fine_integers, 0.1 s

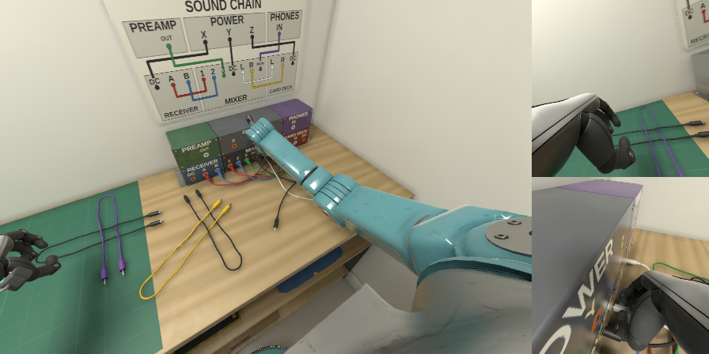R 672 -343 16, 53 21 -82, -14 -94 -32, 0, tips 11 38 105, 19 57 108, 6 46 63. L 523 242 120, 38 -28 -88, -90 -32 -29, 12, tips 17 -28 107, 17 -66 108, 6 -44 74. Base. Head -31 45. Camera 148 -42 512, 61 -36 -71, -52 -86 0
67196,-34276,1570,-27414,3174,-7563,0,1136,3798,10489,1859,5679,10838,634,4561,6264,52324,24181,12023,-24257,18305,-7700,1182,1747,-2807,10673,1748,-6622,10781,600,-4356,7379,0,0,0,-5415,7853

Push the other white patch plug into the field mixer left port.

68259,-33932,1756,-27353,3004,-7681,0,2207,6406,8504,2468,2997,8613,636,4558,6273,52535,24164,11927,-24278,18315,-7679,1168,1673,-2801,10667,1715,-6639,10757,573,-4387,7382,6,1,1,-5386,7853
